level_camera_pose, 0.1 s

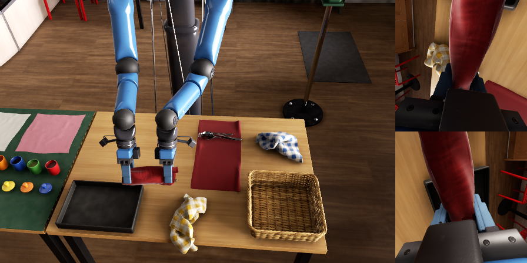R -288 1022 767, -2 89 -45, -4 -45 -89, 43. L -139 1022 762, -2 90 -44, 4 44 90, 31. Base. Camera 1156, -2 72 70, 100 3 0
R428755442498589455496455411043 L465756440498590456504544590031 B500500500

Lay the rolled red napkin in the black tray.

R427753433498587450496450413037 L464754432498587451504549587025
